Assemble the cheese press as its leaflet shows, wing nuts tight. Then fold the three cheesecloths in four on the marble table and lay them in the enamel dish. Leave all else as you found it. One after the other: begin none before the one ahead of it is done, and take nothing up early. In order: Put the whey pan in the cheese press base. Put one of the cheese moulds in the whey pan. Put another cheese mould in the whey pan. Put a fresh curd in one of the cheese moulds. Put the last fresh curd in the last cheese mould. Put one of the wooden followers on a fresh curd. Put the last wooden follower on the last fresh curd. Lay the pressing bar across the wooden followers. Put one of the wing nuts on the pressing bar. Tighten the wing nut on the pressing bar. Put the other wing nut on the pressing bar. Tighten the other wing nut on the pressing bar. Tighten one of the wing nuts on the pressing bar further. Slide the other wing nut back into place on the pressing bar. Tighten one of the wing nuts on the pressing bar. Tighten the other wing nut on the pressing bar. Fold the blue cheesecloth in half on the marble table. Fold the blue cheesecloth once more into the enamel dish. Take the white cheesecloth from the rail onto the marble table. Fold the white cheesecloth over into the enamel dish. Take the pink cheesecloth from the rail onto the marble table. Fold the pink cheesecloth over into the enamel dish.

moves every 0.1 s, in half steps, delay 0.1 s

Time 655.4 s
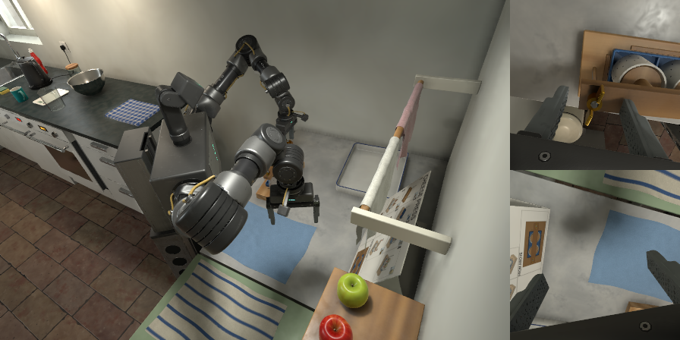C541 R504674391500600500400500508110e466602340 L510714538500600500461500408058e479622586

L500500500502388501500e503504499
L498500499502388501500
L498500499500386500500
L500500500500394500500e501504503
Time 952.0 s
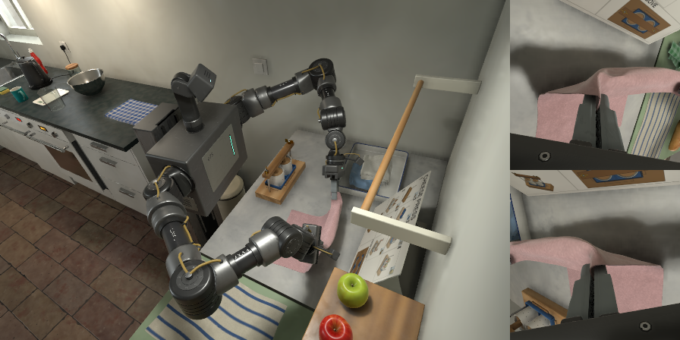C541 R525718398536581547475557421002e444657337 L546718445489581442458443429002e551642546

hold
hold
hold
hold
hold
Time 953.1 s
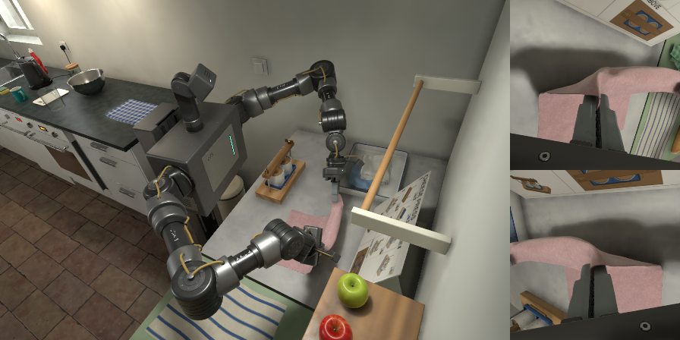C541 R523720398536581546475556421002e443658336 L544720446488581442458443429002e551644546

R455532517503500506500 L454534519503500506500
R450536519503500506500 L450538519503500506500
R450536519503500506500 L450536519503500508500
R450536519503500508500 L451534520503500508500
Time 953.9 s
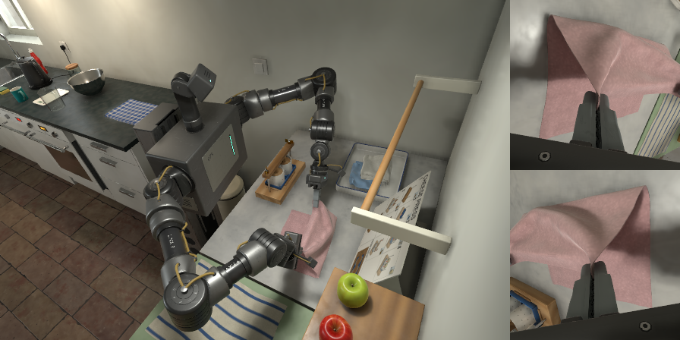C541 R505733405529582550469557424002e436667333 L526734453481582446463443427002e553653547

R465528515502500505500 L465528515
R467528515 L467528516502500505500
R467528515503500504500 L467528516503500504500
R467528516503500504500 L467528516503500504500
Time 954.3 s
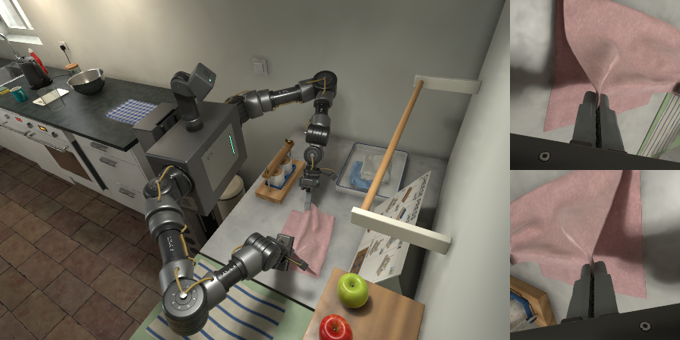C541 R498739409527582551468557425002e434671333 L519740456479582446465442426002e553657547

R467528516503500504500 L466528514503500504500
R467528515501500503500 L467528515
R471526512501500503500 L473526513501500503500
R477524508501500503500 L478524511
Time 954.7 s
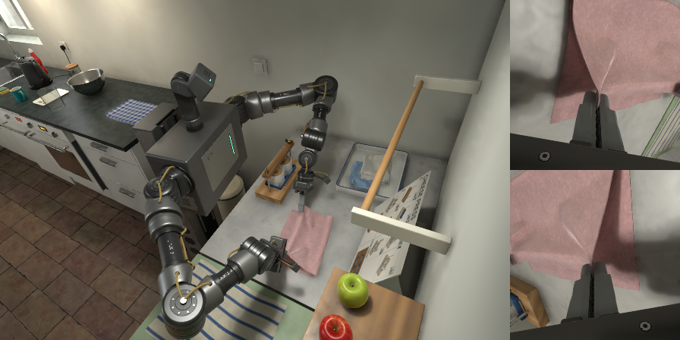C541 R492744411525582552467558425002e433674332 L513744459477582448466443425002e554661546

R485520508 L485520508
R490516506 L488516505
R494510503 L494510503
R495506502 L496506503
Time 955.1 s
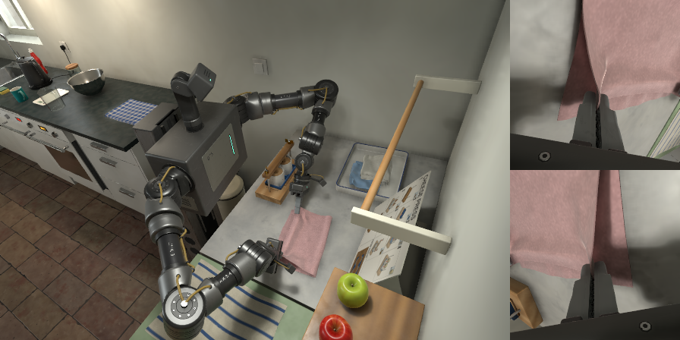C541 R488749413524582552466557425002e431677333 L510749460477582448466443425002e554666546

hold
hold
hold
R497500501e503490499 L496500503
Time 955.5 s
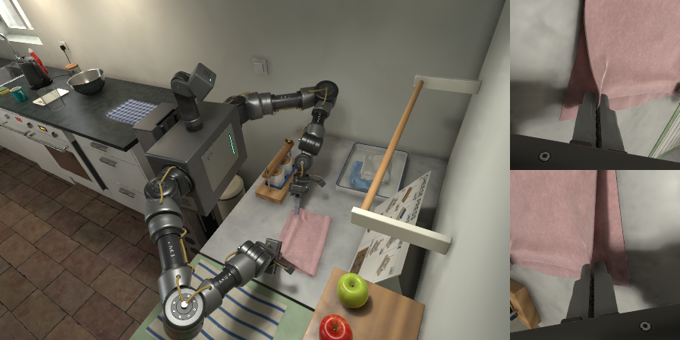C541 R488749413524582552466557425002e431677332 L510749461477582448466443425002e554666546

R495500502500500500510e499490497 L494500503500500500505
R493498501500500500506e496496498 L493500505
R494498499500500500507 L497498505500500500510
hold
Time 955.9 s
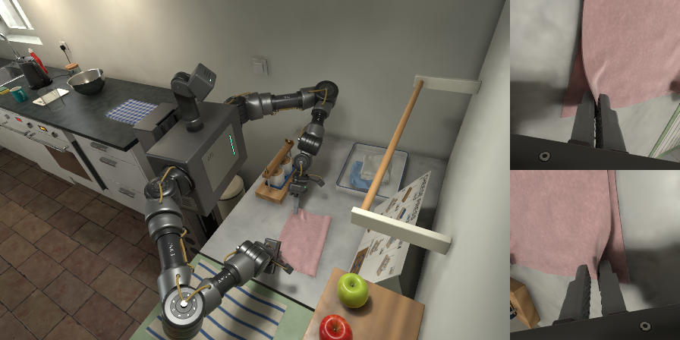C541 R487749413524582552466557425006e431676332 L508749461477582448466443425012e554666547

R498500499500500500513 L501498503500500500507
hold
R499498497500500500505 L501500503500500500504
R496496491 L504498509
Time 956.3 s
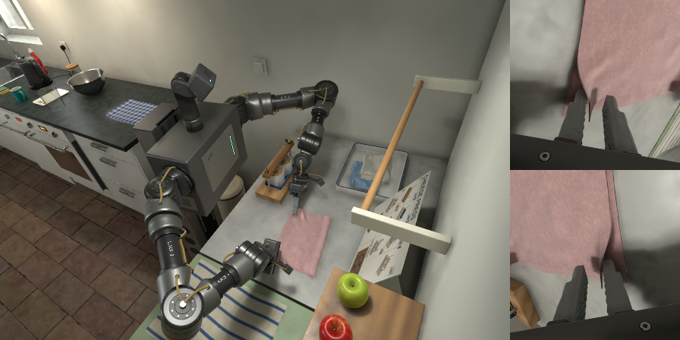C541 R487749413524582552466557425024e430676332 L509749462477582448466443425023e554666547

R491494482 L507494517500500500503
R486492475 L511490526
R485488467500500500508 L515488533502500501505e496484534
R492480469496500503500 L517482527504500500500e496470525
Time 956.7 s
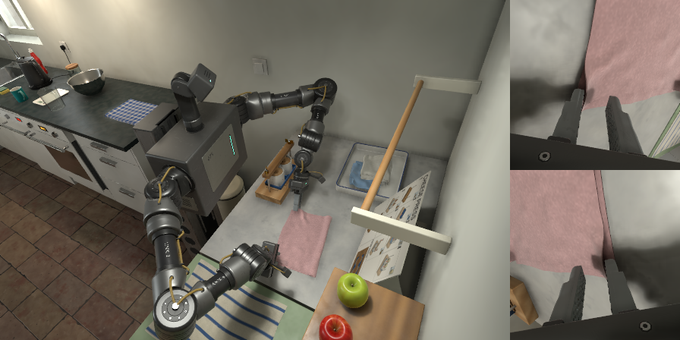C541 R485748409524582552466557425030e427675331 L510748466477582448466443425031e553665551

R502472474491500504507 L521472516508500497507e497454501
R514462482486500506500 L523462503513500493500
R522454489482500509505 L524454492518500491506
R523452492482500509500 L520454488518502491500
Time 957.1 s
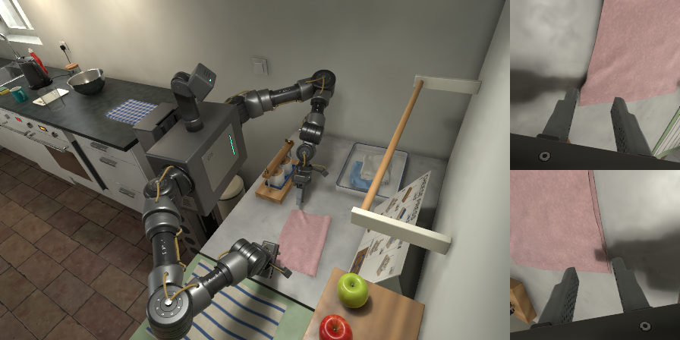C541 R486741404521587545464550421044e429667331 L515741468479587455464450421044e553653551

R520460492485500508500 L517460489517500493500
R512476495491500504500 L510476494
L505490498504500497500
hold
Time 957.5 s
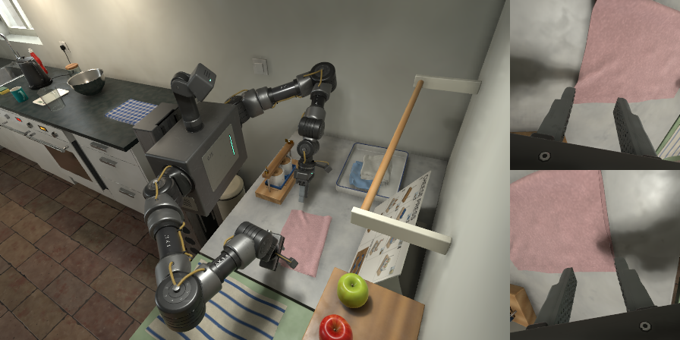C541 R489735403518590539462543418044e435661333 L518735467482591461463457417044e552645545

L500500500
hold
hold
R501502507496500500500 L502500492504500502500
R501502514494500499503 L508502481508502502503
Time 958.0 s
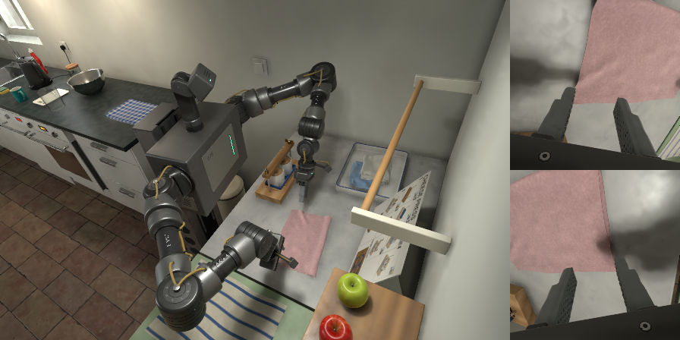C541 R489735403518591538462542417044e435661333 L518735466482591462463458417044e552645544

R501502528488502498500 L517502464512502504500
R503504538484504496505 L522504450518504505504
R504506548478504495500 L527506435523504508500
R505506555475504496500 L530508425528506508500
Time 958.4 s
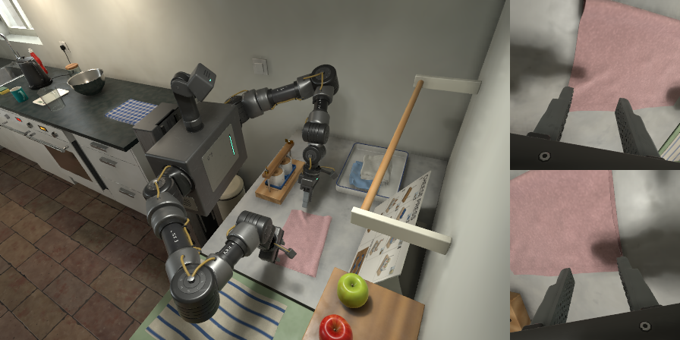C541 R490736410520594528461534414049e448659339 L522736457478594473462467414048e551643529

R505506559473504495500e625460589 L532508422529506509500e472492372
R506506562473504495503e628454608 L529508423528506508503e462496367
R508508558475504496500e620444624 L522508428525504504500e453500374
R510512557478504500500e605444632 L513512432524504501500
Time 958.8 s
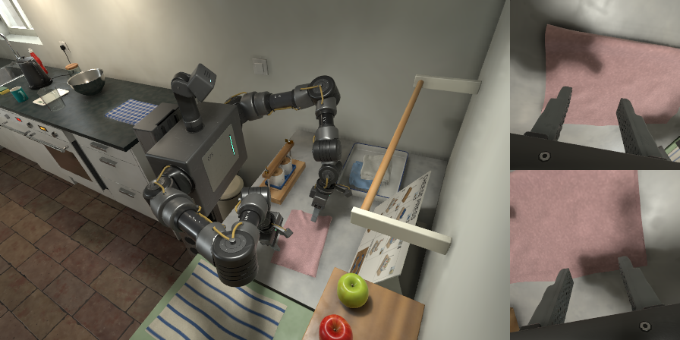C541 R491738422524597510460519410052e472650359 L528738441472596493460482410051e544642504

R515518553478502502500e588448634 L500516439521502500500
R519522550481502506500e570462629 L489522444517502498500
R519524546484502505500e554488608 L485526451516502495500
R516524542488502505500 L481526458514502496500
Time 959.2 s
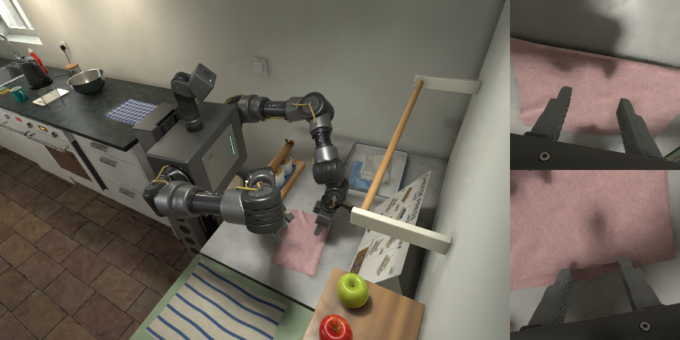C541 R494742432521598496458506409052e487643384 L526742430472596506458494409051e533646483

R514524534491500504500 L484526467509502496500
R511524522494500503500 L490524477505502496500
R507524513496500503500 L495524488504500497500e486528479
R502524505 L497524496e495530488
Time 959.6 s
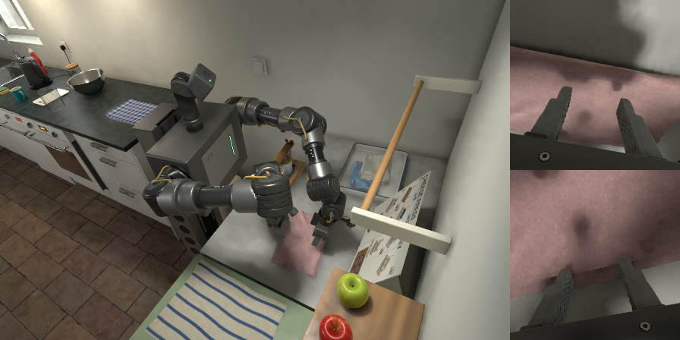C541 R497747438519598491457500409052e492647393 L524747425475596512457500410051e526651474

R500524500 L500526500e502526496
R500524500 L500524500e497520496
R500522500 L500522500
R500518500 L500518500
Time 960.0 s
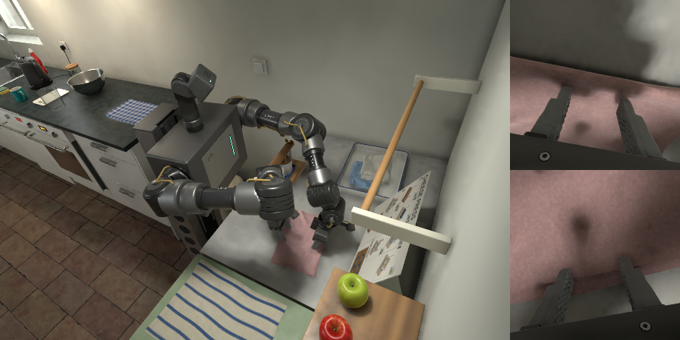C541 R497752438518598491458500409052e493651394 L524752425475596512457500410051e526656473

R500512500 L500514500
R500508500 L500508500
L500508500
R500506500500500500500
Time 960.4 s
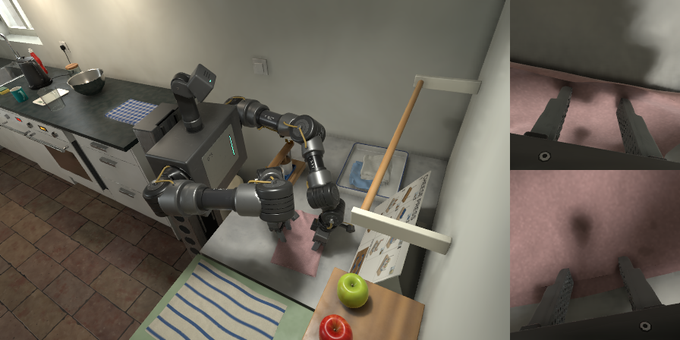C541 R497753438519598491458500409052e493653394 L524753425475596512457500409051e525657473

hold
hold
R500506500500500500494 L500508500500500500495
hold
hold
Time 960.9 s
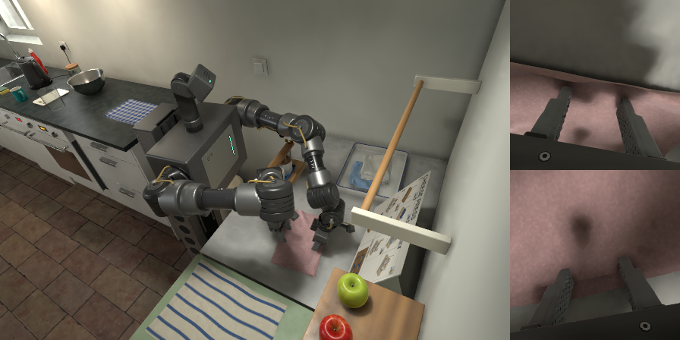C541 R497753438519598491457500409052e493653394 L524753425475596512457500409051e525657473

hold
L500508500500500500497
L500508500500500500490
R500506500502500501494 L499508502500500500497
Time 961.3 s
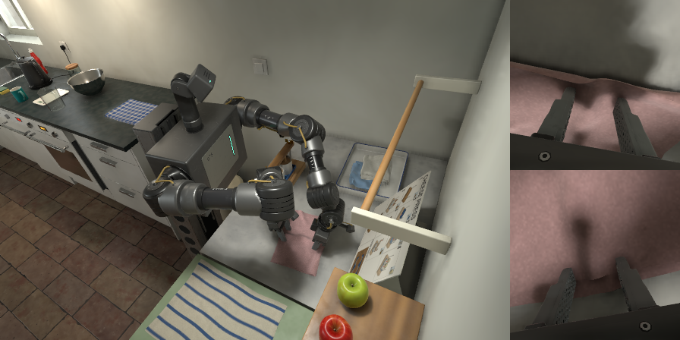C541 R497753438519598491457500410046e493653394 L524753425475596511457500410037e526657473

L499508502502500501503
hold
hold
R500506500499500502494 L499508502500500500497
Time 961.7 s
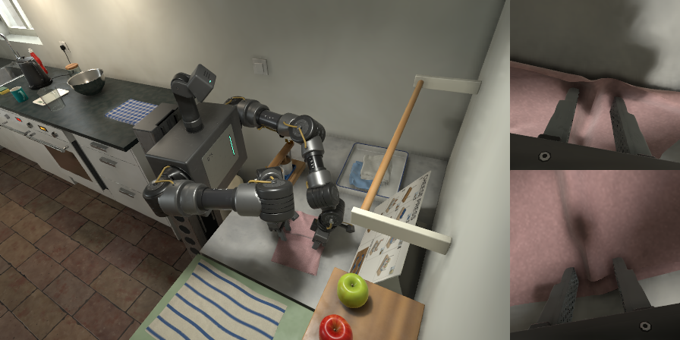C541 R497753438519598491457500410040e493653394 L524753425475596512457500410036e525657472

hold
hold
hold
hold
hold
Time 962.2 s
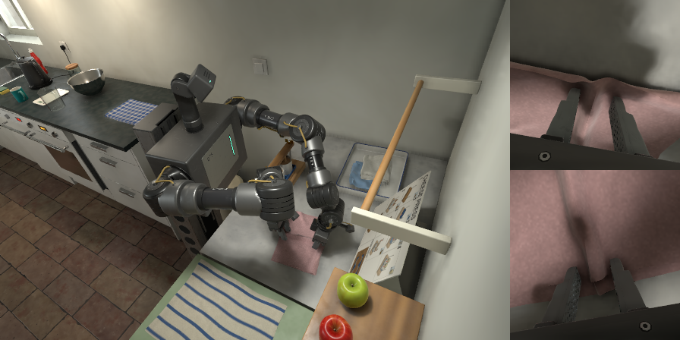C541 R497753438519598491457500410034e493653394 L524753425475596511457500410033e526657473

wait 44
R500506500500500500494 L500508500502500501494
hold
hold
hold
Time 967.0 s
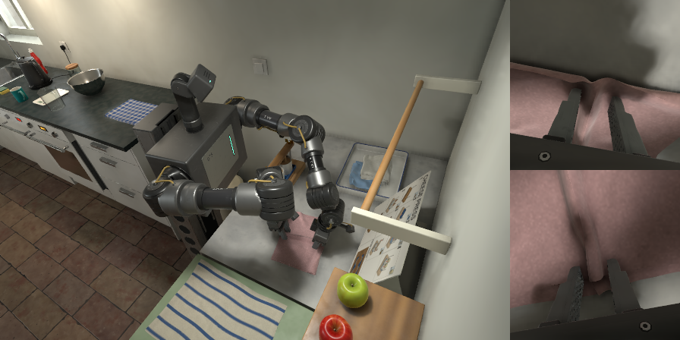C541 R497753438519598491457500410028e493653394 L524753425475596512457500410028e525657472

R501506498502500501497 L501508503
hold
R499506497500500500497 L501508503500500500494
hold
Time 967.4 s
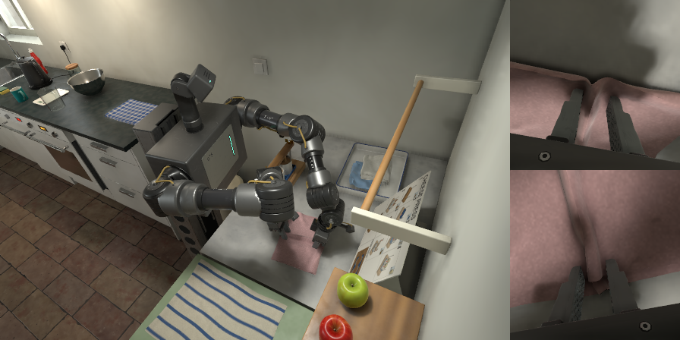C541 R497753438519598491457500410023e493653394 L524753425475596512457500410022e525657473

R500506500500500500497
hold
R500506500502500501496 L500508500502500501494
hold
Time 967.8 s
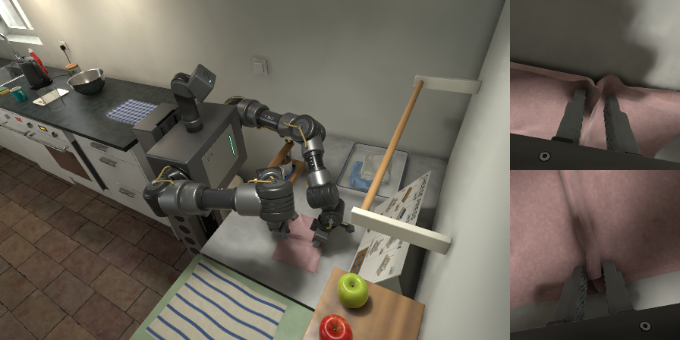C541 R497753438519598491457500410016e493653394 L524753425475596512457500410017e525657473

hold
hold
R500506500500500500494 L500508500500500500494
hold
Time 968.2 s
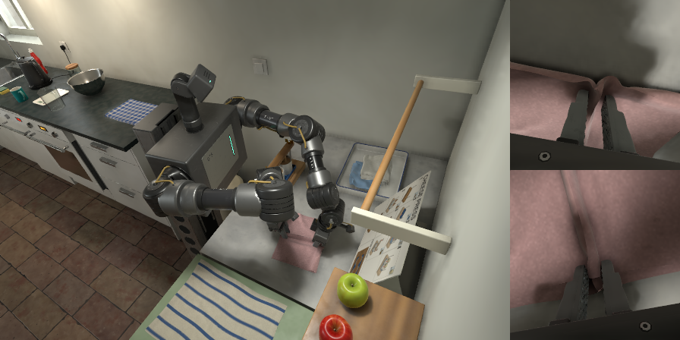C541 R497753438519598491457500410011e493653394 L524753425475596512457500410012e525657472

L500508500500500500497
hold
R500506500501500503495 L500508500500500500495
R500506500501500503495
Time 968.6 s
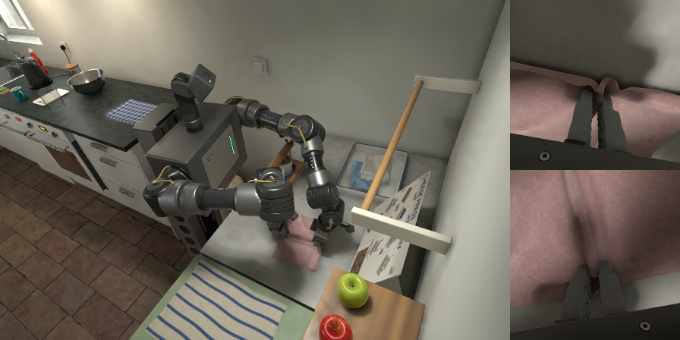C541 R497753438519598491457500410008e493653394 L524753425475596512457500410003e525657473

hold
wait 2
R500504500500500500500
hold
hold
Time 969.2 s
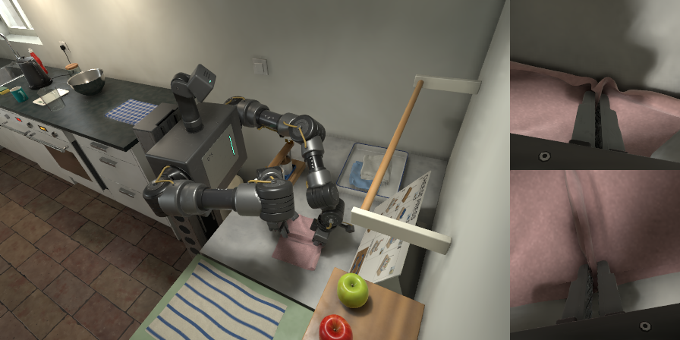C541 R497753438519598491457500410008e493653394 L524753425475596512457500410003e525657473

R500498500 L500502500
R500492500 L500494500
R501476498 L500478500
R500462500501500498500 L500462500
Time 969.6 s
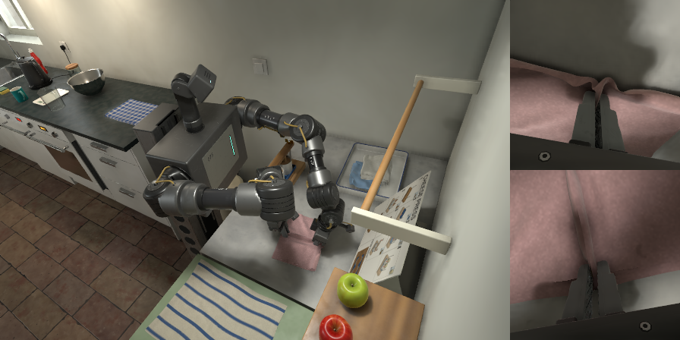C541 R497751437518598491457500410008e493651394 L524751425475596512457500410003e526655473

R500448500499500497500 L499450502
R498444499e488440505 L499442502498500499500
R501442498496498498500e486426509 L502440501496498498500
R503442499496496498500e481418515 L504440502496496498500
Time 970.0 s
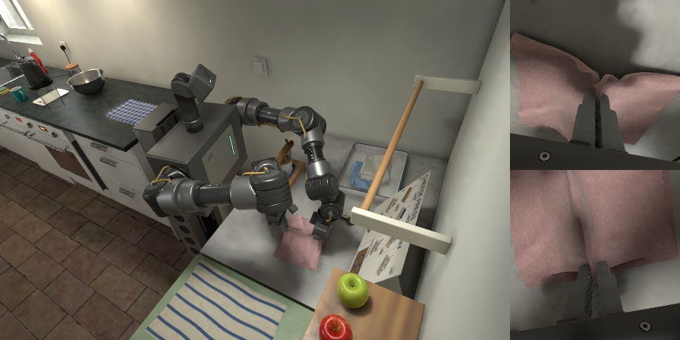C541 R497740437520597490458500409008e490639394 L524740425476597510458499409003e527647476

R504442497494492499500e479426514 L507442504496492498500
R504442493494490499500e476436508 L510442503495488497500
R506444489492486498500 L512444504492484498500
R508448489490484497500 L512448507490482497500
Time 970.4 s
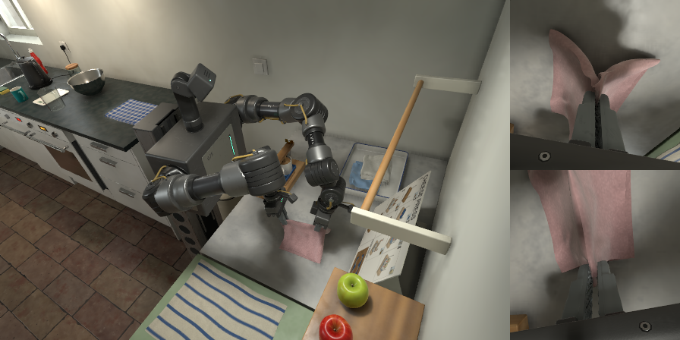C541 R498728436522597488464496407008e486626396 L526728425477597505465496406003e530639482

R514456487488482496500 L516456508488480496500
R518466487487478495500 L518466509488476498500
R522478484487474495500 L519480512486472497500
R525488482484472496500 L520490513484468496500
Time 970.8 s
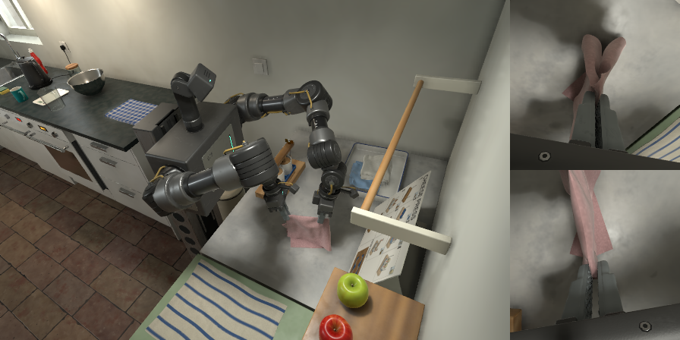C541 R501721433528595483478489403008e483620397 L529721427480598493480489403003e536636493

R526494480482472495500e495482518 L522492514482466495500
R527496483483470493500e492474528 L524494515482466495500
R526496484483470493500e494480520 L523494517482466495500
R525494482483470493500e498492508 L521496516484466496500
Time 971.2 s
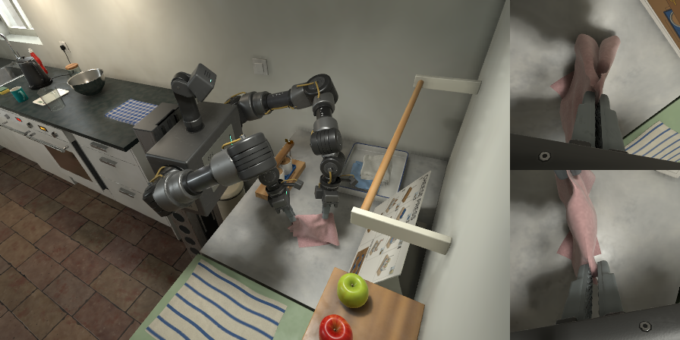C541 R506720430535591479498478402008e482616400 L534720430487596477503477403003e544638507

R526494480483470493500 L521496511484466496500
R527494478483470493500 L523496512483466493500
R528496481483470493500 L522494514483466493500
R527496483483470493500 L521494516483466493500
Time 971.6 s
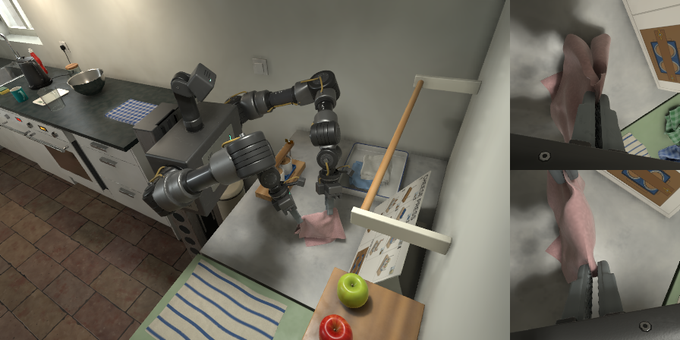C541 R512719426544587476517466407008e482616399 L538719433498593464524466409003e548640517

R525496482483470493500 L521496516482466495500
R525496482485472494500 L522496514482466495500
R523496483485474494500 L521496511485470494500
R522496484487478495500 L518496509488474496500
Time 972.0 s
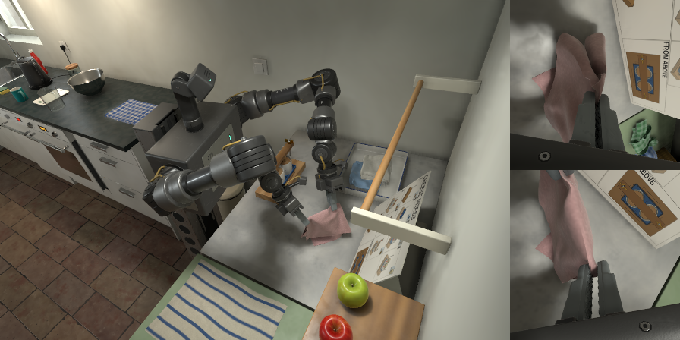C541 R517718422551582477533456417008e482618396 L543718436511588454543454422003e550642525

R515496488491482495500 L511498508492480498500
R510496494495488497500 L508498506495486497500
R504498497
hold
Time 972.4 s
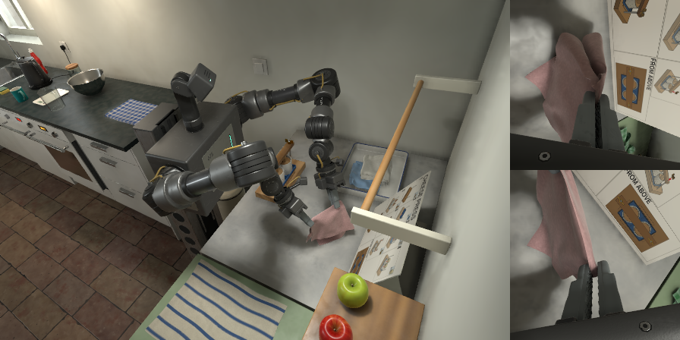C541 R519718421555580478539451422008e481618394 L545718437517586452550450429003e551643527

R500500500
hold
L500500500
hold
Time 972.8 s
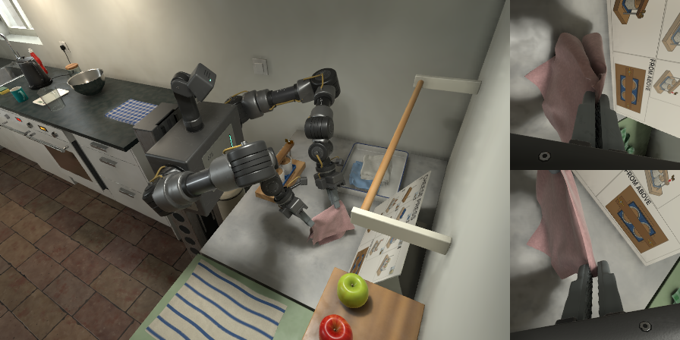C541 R519718421555580477539451422008e481619394 L545718437517586452549450429003e551643527

hold
hold
hold
hold
hold
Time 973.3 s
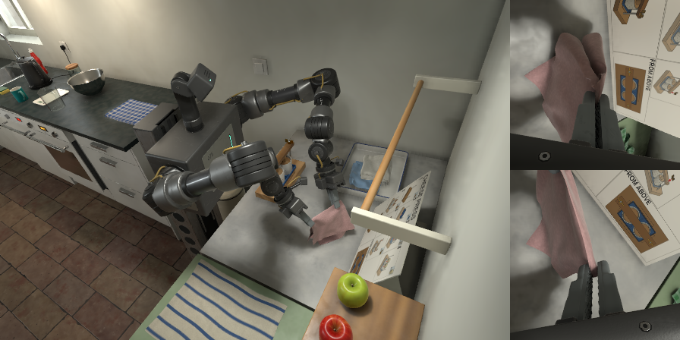C541 R519718421555580477539451422008e481619394 L545718437517586452549450429003e551643527

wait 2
R501498503501500498500 L501494503501500498500
R502498505505500496500 L500486504505502496500
R505496512511498492500 L501474507511504492500e486458484
R506494514515498490500 L501464512517504489500
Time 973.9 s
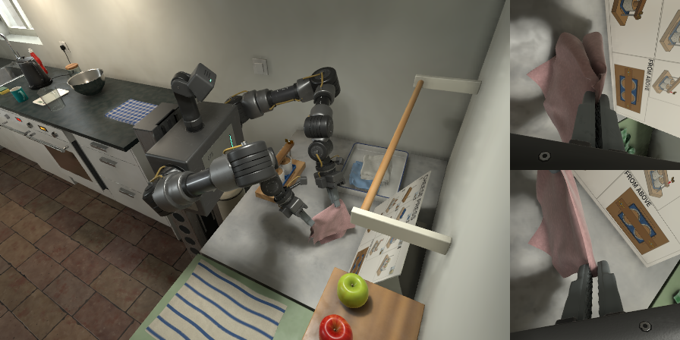C541 R520717421557580479538452421008e481619394 L545716438518587453548451427003e550642527

R509492518519498485500 L501454514522506484500
R509492521520498483500e494508477 L501450514525508482500
R512492524521498482500e497512476 L502448517526508480500
R514492525524498481500e497520471 L502450517526506480500
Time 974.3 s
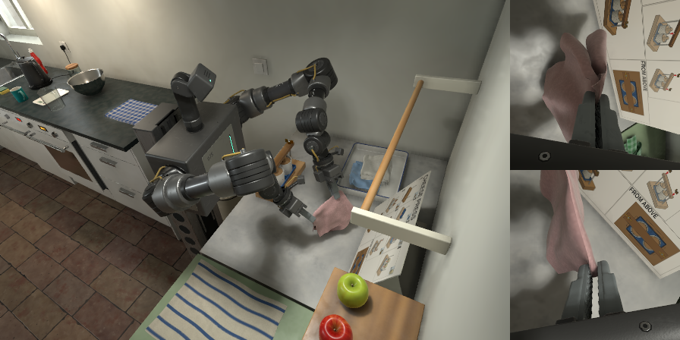C541 R522716426566575491535460415008e480621388 L545706441527591468538459417003e543627519

R516496526524498481500 L501456516526504480500e451430456
R517500527524496481500 L498462512525502482500e442428451
R519504528525496479500 L496468512525500482500e435428448
R521506529526496477500 L495472513524498481500e430436448
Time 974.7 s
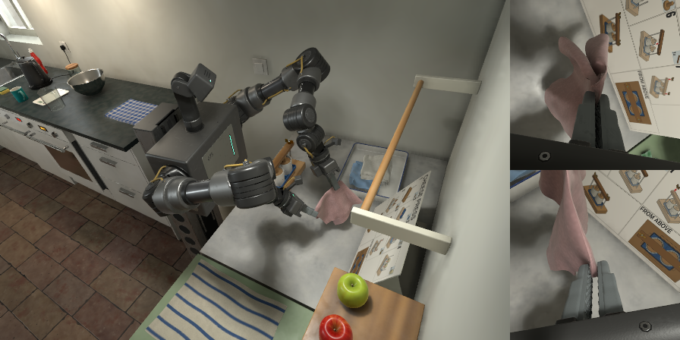C541 R526715431575566505532470410008e481628381 L545698444539591483532469410003e533613510

R522508532526498477500 L495474513525498479500e425442445
R522506532526498477500 L495474513524498481500e424448446
R519504528522498480500 L494476511523498483500e427456450
R516504522519498481500 L495480509519500485500e432464457
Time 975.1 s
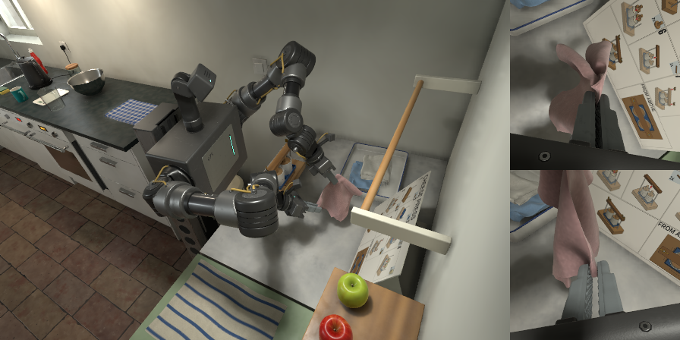C541 R530717437583554514529480407008e481640374 L544693446550587496530479407003e522604502

R511504517514498487500 L497486505515500490500e451478468
R507502508509498491500 L500490504508500493500
L500494504505500496500
R500498504
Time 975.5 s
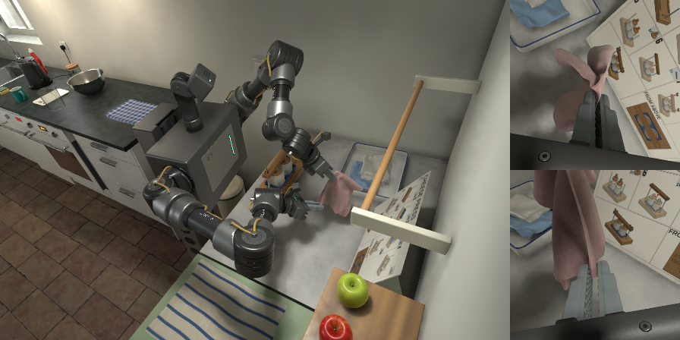C541 R532718439587545519529485405008e475664360 L544691447556583504528485405003e511599495

R500496504501500498500
hold
hold
hold
